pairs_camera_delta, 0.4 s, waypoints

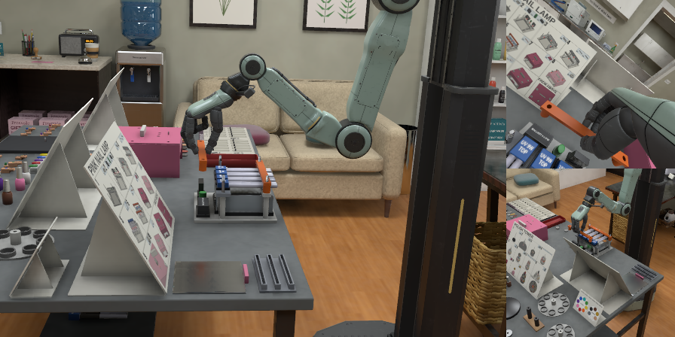R -142 -58 1662, -9 96 27, -99 -6 -12, 15, tips 20 38 149, 31 72 150, 8 72 150, -14 52 67. Base. Camera 577, 4 -96 -27

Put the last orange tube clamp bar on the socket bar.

position x=+55 y=+0 z=-14 rotation rx=-0.1 ry=+0.1 rz=-0.8 grip=-15 thumb thumb_x=+2 thumb_y=+15 thumb_z=-4 index index_x=-2 index_y=-8 index_z=-3 middle middle_x=+0 middle_y=-6 middle_z=-2 ring ring_x=+0 ring_y=+0 ring_z=+0 | base forward=+0 left=+0 turn_left=+0.0
